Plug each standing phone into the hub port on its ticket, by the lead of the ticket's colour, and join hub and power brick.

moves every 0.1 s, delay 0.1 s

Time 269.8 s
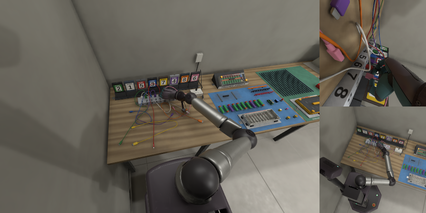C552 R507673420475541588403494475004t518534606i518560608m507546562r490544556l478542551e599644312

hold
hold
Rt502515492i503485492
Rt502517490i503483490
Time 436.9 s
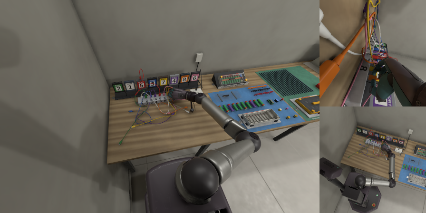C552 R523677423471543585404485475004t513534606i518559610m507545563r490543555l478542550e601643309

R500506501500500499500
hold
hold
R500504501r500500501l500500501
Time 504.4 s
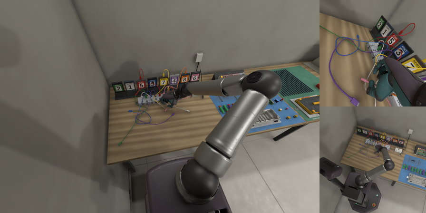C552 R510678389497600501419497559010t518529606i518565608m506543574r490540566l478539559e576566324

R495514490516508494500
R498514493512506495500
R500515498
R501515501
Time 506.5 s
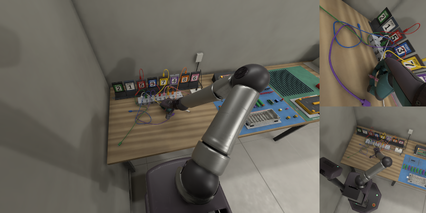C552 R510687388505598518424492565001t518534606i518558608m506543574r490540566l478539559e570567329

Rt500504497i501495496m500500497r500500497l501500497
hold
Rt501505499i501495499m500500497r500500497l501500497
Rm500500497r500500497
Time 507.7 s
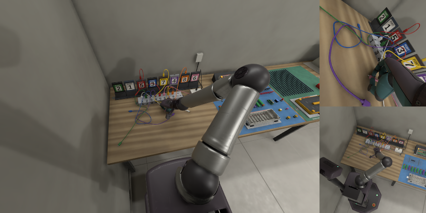C552 R510687388505598518424492565000t518536605i519555607m506543564r491541558l479540552e570567329

Rt501505497i499494496m500501499r499501499
Rt501503498i499495497l500501499
Rr500502499
Ri500496497
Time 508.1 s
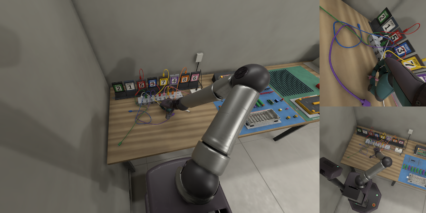C552 R510687388505598518424492565000t518536605i520555607m506545563r490542556l478542551e570567329

hold
Rt501503499i500497498
Rt500501500i501499500
Rt500499500i501501500r500499500
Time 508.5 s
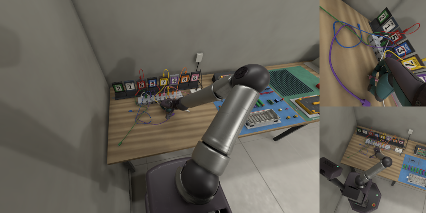C552 R510687388505598518424492565000t518536605i519555607m506545563r490543556l478542550e570567329

Rt500496500i500503500
Rt500495502i500504500
Rt500496500
Rt499500500i499504500m500499505r500500503l500500503
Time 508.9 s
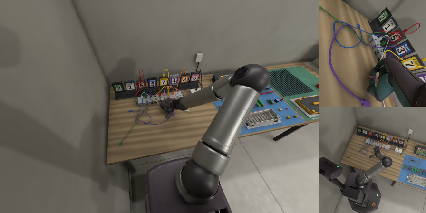C552 R510687388505598518424492565004t518532605i519558607m506545563r490542556l478542550e570567329

Rt500501500m500498507r500499503l500499503
Rm500498508r500498507l501498506
R500501499m500500506r500500504l500499503
R500502500m500501504r500500503l501498505
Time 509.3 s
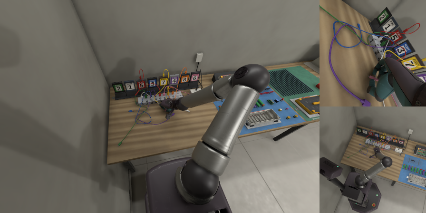C552 R510687388505598518424492565006t518532606i519562607m506543569r490541560l478541554e570567329

R500503500r500500502
R501503500m500500502r500500502
Rm500500501r500500502
Rr500500502l500500501
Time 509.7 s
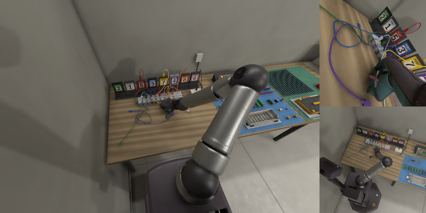C552 R510688388505598518424492565006t518532606i518562607m506543574r490541564l479539559e570567329

hold
hold
hold
Rt500505500i500496500
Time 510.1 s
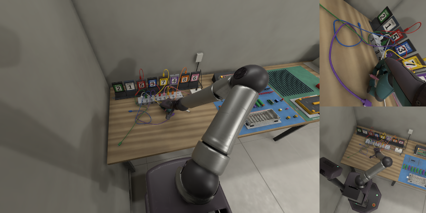C552 R510688388505598518424492565006t518532606i518562607m506543574r490541566l479539560e570568330

hold
Ri500496500
Rt500500499i500498499
Rt500505497i501494497m500500498r500500498l501501498
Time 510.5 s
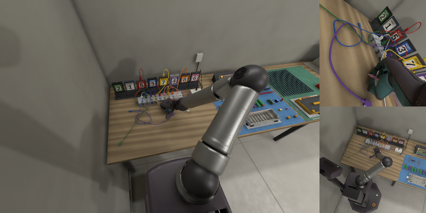C552 R510688388505598518424492565000t518536606i518559608m506543574r490541566l479539560e570568330

Rt501508495i502491495m500500497r500500497l501500497
Rt500506497i501494497m500500497r500500497l501500497
Ri501494497m500500497r500500497l501500497
Ri501493497m500500497r500500497
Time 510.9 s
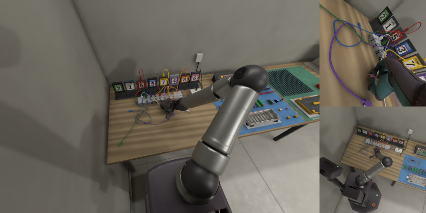C552 R510688388505598518424492565000t518537605i519557607m506543571r490541563l479539557e570568330

Rt501506498m500500497r500500497l500500498
Rt501507497i501492496m500500497r500500497l500500498
Rm500500497l500500498
Rt501508497i502491496m500500497r500501497l500501498
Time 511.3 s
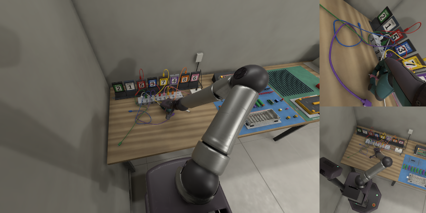C552 R510688388505598518424492565000t518537605i519557607m506544567r490541559l479539554e570568330

R500499499t501508496i502491495m500500497
R499497497499499500500t501509496m500501498l500501499
R499495493498498501500r499501499l500501499
R498493488495496502500i501490494m500501499
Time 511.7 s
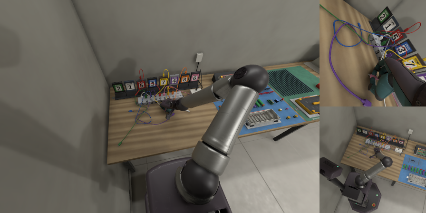C552 R510688388505598518424492565000t518538605i519556608m506544564r490541557l479540552e570568329

R497491482491495504500t501510495r499501499l500501499
R495492475487492505500i502489494r500501499
R495493469485491506500
R494495466483489507500i502489493
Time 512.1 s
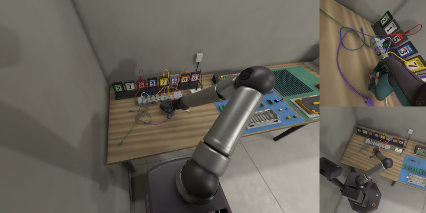C552 R509686383502599511421495562000t517538605i518557608m506545563r490542556l478542551e574567326

R494496464482489508500
R493498463483489508500t503511494i503488492
R493499463484489507500
R493502462485490506500
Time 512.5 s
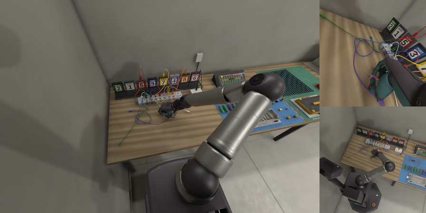C552 R506685370493599490414499552000t517538605i518556608m506545563r490543556l478542551e583572323

R493503462486491506500t502512494
R493505462487492506500t502512493
R493505464488493505500t502513493i503487492
R494506468490494504500
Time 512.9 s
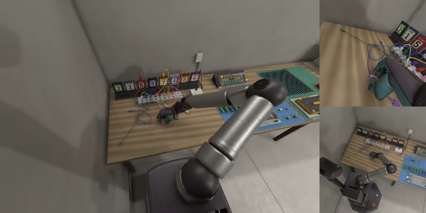C552 R504685360488596476410500544000t518538605i518556608m506545563r490543556l478542551e586576322

R495506473492495503500
R496507478
R497507483
R498506487
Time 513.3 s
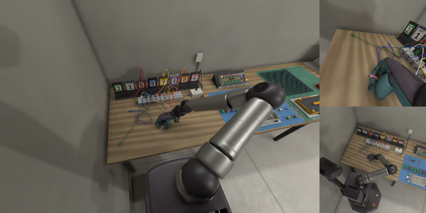C552 R502687350486593467408500539000t518538606i518556608m506545563r490543556l478542551e588580323

R498505491
hold
hold
hold
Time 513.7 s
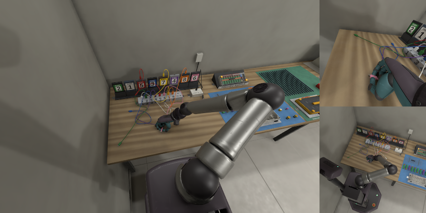C552 R501689347486593466408500538000t518538606i518556608m506545563r490543556l478542551e588581323

hold
hold
hold
hold
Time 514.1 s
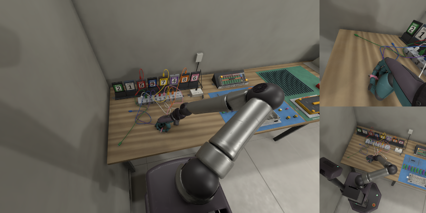C552 R501689347486593466408500538000t518538606i518556608m506545563r490543556l478542551e588581323

hold
hold
hold
Rt501512494i502488493m500500501r500500501l500500501
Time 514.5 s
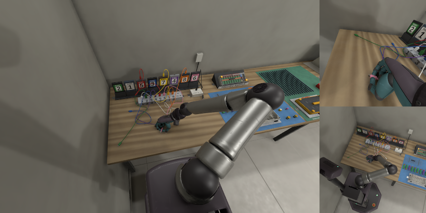C552 R501689347486593466408500538000t518538606i518556608m506545563r490543556l478542551e588581323

Rt501503498i501496496m500499505r500498503
Rt500494502i498505499m500499509r500498506l501498504
Rt500490501i495510499m500501507r500498509l501497507
Rt500490502i498510501m500500506l501498506
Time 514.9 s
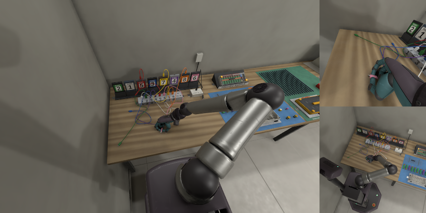C552 R501689347486593466408500538000t518537606i520557607m506544568r490541559l478541553e588581323

Rt500495500i498505501m500499504
Rm500499503l500500502
Rm500500502
Rm500500502
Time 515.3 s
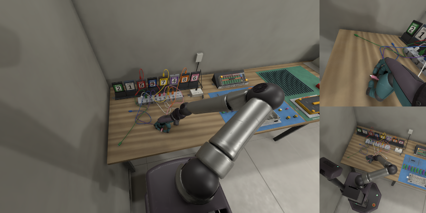C552 R501689347486593466408500538012t518528607i517566608m506543574r490540566l479539559e588581323

hold
R500498499
R500495499
R500491499
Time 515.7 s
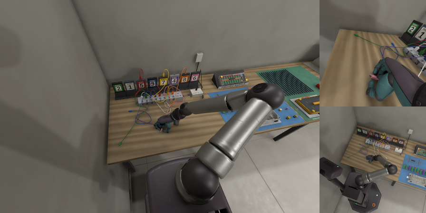C552 R501689347486593466408500538012t518528607i517566608m506543575r490540566l478539560e588580323

R500489499m500500499
R500490499
hold
hold
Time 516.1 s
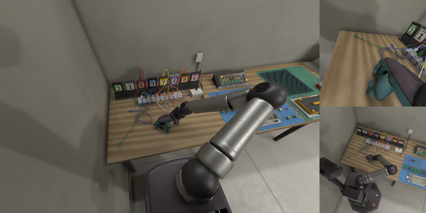C552 R501686347486593466408500538012t518528607i517566608m506543575r490540566l478539560e588579322

hold
hold
hold
hold
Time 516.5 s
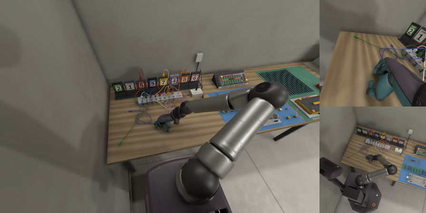C552 R501686347486593466408500538012t518528607i517566608m506543574r490540566l478539560e588578321

hold
hold
hold
hold
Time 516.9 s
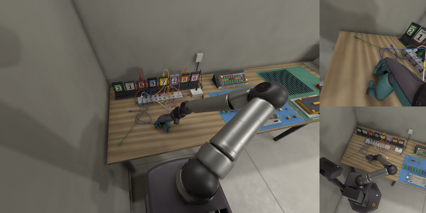C552 R501686347486593466408500538012t518528607i517566608m506543574r490540566l478539560e588578321

hold
hold
R502498503
R504495507501499500500
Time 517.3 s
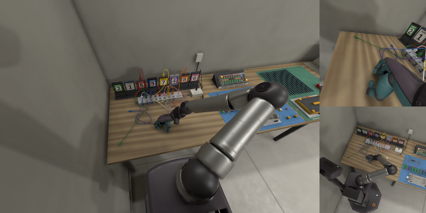C552 R501686347486593466408500538012t518528607i517566608m506543574r490540566l478539560e588578321

R507491515501498500500
R510488522502497499500
R512487528502497499500
R514487532502497499500
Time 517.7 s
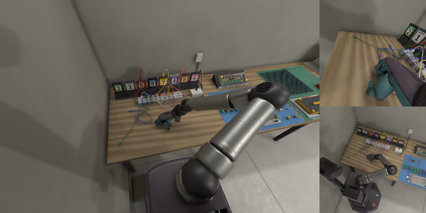C552 R503684351487593466407500537012t518528607i517566608m506543574r490540566l478539560e588577321

R515489534
R515491535501498500500
R515495533
R513497530
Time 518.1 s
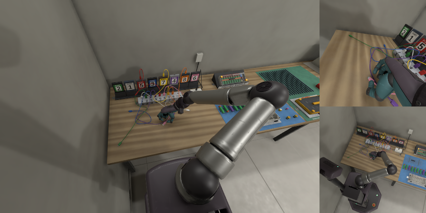C552 R508680361488594468406500534012t518528607i517566608m506543574r490540566l478539560e587578321

R510499523
R508499517
R505499510
hold
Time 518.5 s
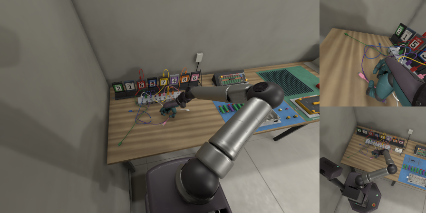C552 R512680370488594468406500533012t518528607i517566608m506543574r490540566l479539560e587580324

hold
hold
hold
R498502495500504500500t500503499i501497499
R496505491500509500500t501511496i502490495m500500498r500500498l500501498
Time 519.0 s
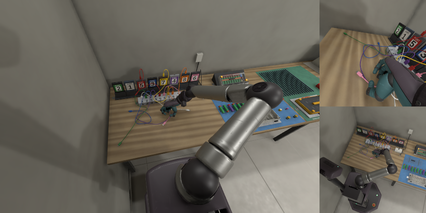C552 R512680371488594468406500533012t518528607i517566608m506543574r490540566l478539560e587580324

R493508485500515500500t500504499i501496499m500501500r500501500l501500500
R491509481500519500500t501511496i502490496m500500498r500501498l501500498
R489511479500521499500t499497501i499500501m500500501r500500501l500500501
R489511479500522499500t500506497i501492497m500500498r500500499l500500499
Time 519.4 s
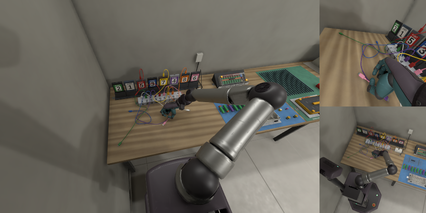C552 R510682368484594469411500545000t518536604i519558605m506544573r490541565l479539559e588579321

R492512483501518500500t499494503i498506503m500500501r500500502l500500501
R495512488501512500500r500500501
R497512493l500500501
R499511496t500498501
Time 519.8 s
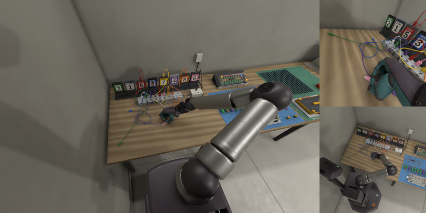C552 R507686362479594473422500563004t517533606i518561607m506543574r490540566l479539559e589577320

R501508496500498500500
R504504495500495500500
R507502494500491500500
R509500493500488500500
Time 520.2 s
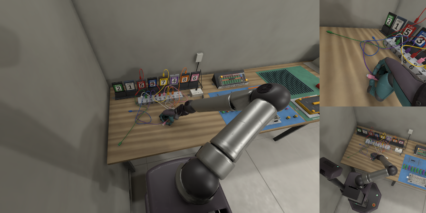C552 R507689361479594473422500562005t517532606i518562607m506543574r490540566l479539559e589579320

R509501492500487500500
R509501492500488500500
R507503494500491500500
R505503496500494500500
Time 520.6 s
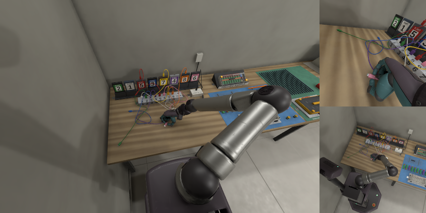C552 R510689359482594471414500552005t517532606i518562607m506543574r490540566l479539559e591581319

R502502497500496500500
hold
Ri500499500
hold
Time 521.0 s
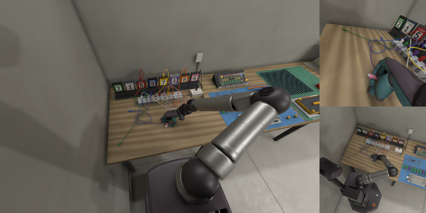C552 R511690358484594470412500547005t518533606i518562608m506543574r490540566l479539559e592582319

hold
R499500500
hold
R500500501
R500500502
Ri500499501
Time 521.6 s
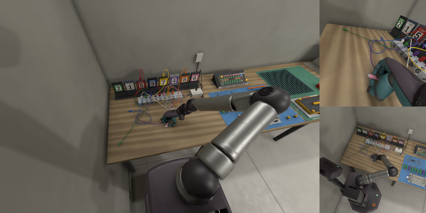C552 R511690358484594470411500546005t518532606i518561607m506543574r490540566l479539559e591582320

hold
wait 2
Rt500498500i499504500
R500499500
Rt500498500i499505500
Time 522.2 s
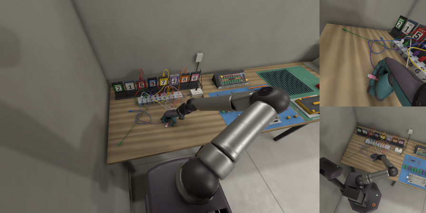C552 R511690359484594470411500546005t518532606i518561608m506543574r490540566l479539559e591582320

hold
R500499500
R501500501
hold
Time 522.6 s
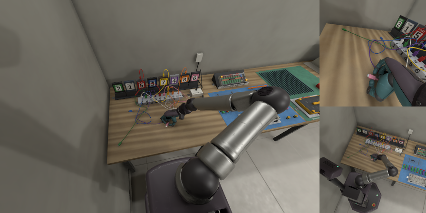C552 R511689359484594470411500547009t518530606i517565608m506543574r490540566l479539559e591582320

Ri500499500
hold
hold
Ri500499500
hold
Ri500498500
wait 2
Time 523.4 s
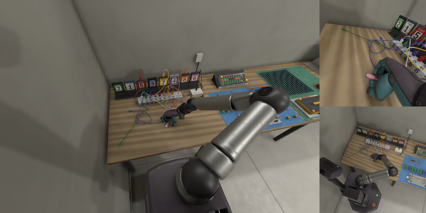C552 R511690360484594470411500547009t518530606i518564608m506543574r490540566l479539559e591582320

Rt500505500i501494500
hold
Ri501494500
Ri501494500
R500501499t500501498i501495497
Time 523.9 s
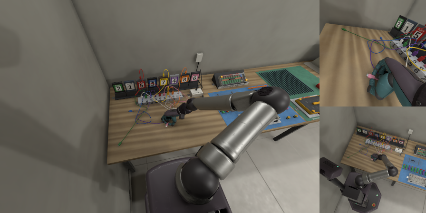C552 R511689360484594470412500547002t518534607i518559609m506543574r490540566l479539559e591582320

Rt501511493i502487492m500500498r500500498l500500498
R500502499t503520488i504480486m500500497r500500497l501500497
R500502499t503522487i505479485m500500497r500500497
Rm500500497r500500497l501501497
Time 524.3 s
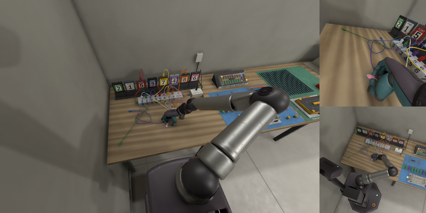C552 R511690360484594470411500546001t518534606i518557608m507543572r490540564l479539558e591582320

Rt503523486m500500497r500500497
Rm500500497r500500497l500500498
Ri505478484m500500497r500500497l500500498
hold
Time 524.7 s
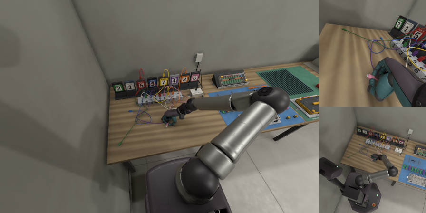C552 R511690360484594470411500546001t518534606i519557608m507543568r490540560l479540555e591582320

Rm500500497r500501497l500501498
hold
hold
R500499499m500501498r499501499l500501499
R500498499
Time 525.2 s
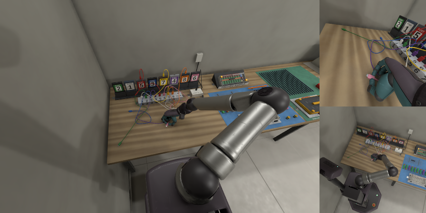C552 R511690360484594470412500547001t518534606i519557608m507543564r490541557l479541552e591582320

R501492500501500499500
R502485502503499499500t503523485r500502499
R505475506506498498500t502520488i504481487m500501499
R508469510509496497500t501516491i503485490m500501498r500501498l500501499
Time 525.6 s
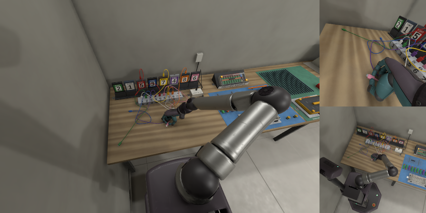C552 R512687360485595471411500546002t518534607i519557609m507545563r490543556l478542551e591579318

R512464516513495495500t501512494i502488493r500501499
R516462520517493494500m499500500
R519460524520492493500m500500501
R522460527522492493500
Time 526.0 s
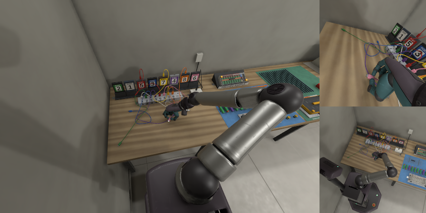C552 R515678365490598482409499542002t518534607i519557609m506545561r490544555l478543550e590572314

R524461529522492493500
R527462530523492493500
R529463530523493493500
R530464530523493494500
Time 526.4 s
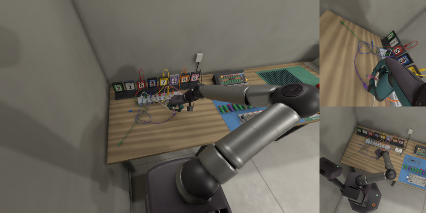C552 R523666375499600505406497533002t518534607i519557609m507545562r490544555l478543550e591566305

R532466531523493494500
R533467532523493494500
R535469532523493494500
R535470533523493495500
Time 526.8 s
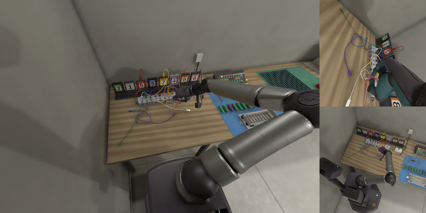C552 R533655386504596529403497525002t518534607i519557609m507545562r490544555l478543550e594565297

R536471534523493495500
R536472535523493496500
R535473536523492496500
R534475536522492496500
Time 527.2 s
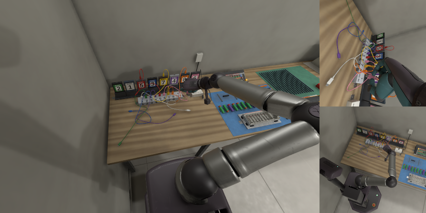C552 R544646397506585552401497517002t518534607i519557609m507545562r490544555l478543550e600571292

R530478535520492497500
R526482532518493497500
R519486525514495498500
R513490518510496499500
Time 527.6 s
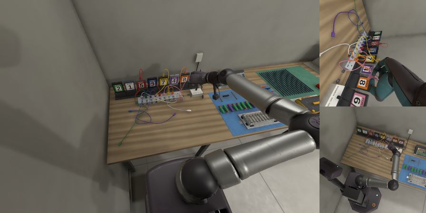C552 R554638409504572570400498507002t518534607i519557609m507545562r490544555l478543550e607583291

R507493510
R503497504503499500500
hold
R500499499
